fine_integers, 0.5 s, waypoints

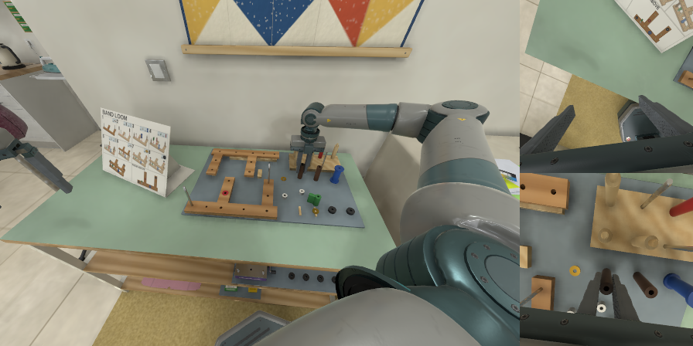R 547 -475 65, 0 0 -100, -54 -84 0, 21. L 632 335 252, 0 0 -100, 0 -100 0, 128. Base. Head -28 43. Camera 126 -39 592, 64 -34 -69, -47 -88 0
54710,-47521,6499,-30136,8823,6,2123,63186,33538,25173,31415,16,-39,12800,0,0,0,-4880,7562

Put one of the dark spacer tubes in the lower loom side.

57339,-34282,21021,-30137,8825,26,0,63169,33553,25179,31411,16,-20,12800,-3,-4,4,-4875,7563
